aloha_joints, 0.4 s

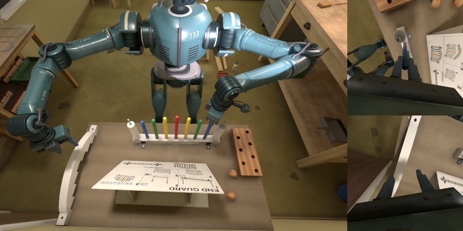R joints 96 58 -97 67 -86 90 -22, 526 -456 185, -1 0 -100, -50 86 1, 56. L joints 108 41 -100 111 -77 87 -51, 417 147 232, 2 0 -100, 87 -50 1, 15. Torso joints 421. Base. Camera 726 -16 807, -50 0 -87, -2 100 1
[1.887, 0.717, -1.742, 1.940, -1.352, 1.521, -0.893, 0.13, 1.682, 1.019, -1.699, 1.175, -1.497, 1.575, -0.377, 0.51, 0.421, 0.000, 0.000, 0.000]

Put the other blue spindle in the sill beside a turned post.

[1.888, 0.717, -1.742, 1.939, -1.351, 1.521, -0.893, 0.00, 1.615, 0.922, -1.699, 0.991, -1.494, 1.512, -0.164, 0.51, 0.422, 0.000, 0.000, 0.000]
